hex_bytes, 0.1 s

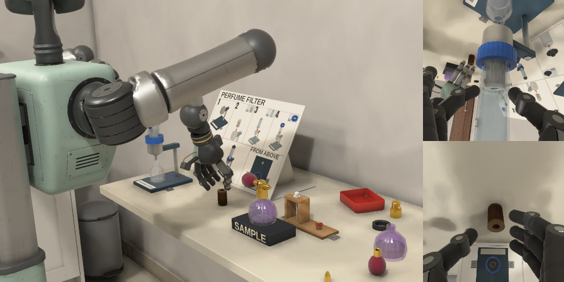R -5 553 1581, 25 94 24, -70 1 71, 42, tips 0 -31 145, 23 29 147, 0 29 147, -23 29 147. L -212 415 1798, 68 67 -30, 41 0 91, 37, tips 0 29 145, 23 -80 145, 0 -26 146, -23 -78 145. Base. Camera 625, -1 26 97, 100 5 0

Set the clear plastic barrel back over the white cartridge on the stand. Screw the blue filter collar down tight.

80580086C800800800B938008278008007CC8008007D68008007D98008408057DF7FA7DF808AC980082780C8008008008007E37FF800800800800800800
